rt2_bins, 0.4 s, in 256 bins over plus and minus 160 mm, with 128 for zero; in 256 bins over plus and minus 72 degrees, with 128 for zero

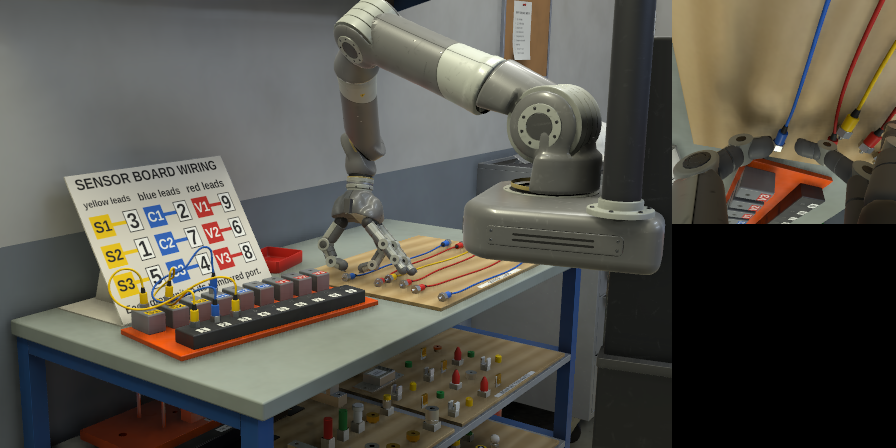R 525 -319 30, -2 26 -96, -100 0 3, 24, tips 0 -25 158, 30 124 157, 0 23 160, -30 125 157. Base. Camera -159 1385 506, 38 -90 -20, -92 -39 1

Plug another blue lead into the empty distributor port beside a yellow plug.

0 129 129 114 128 128 128 214 128 128 128 128 128 128 128 128 128 128 128 128 128 128 128
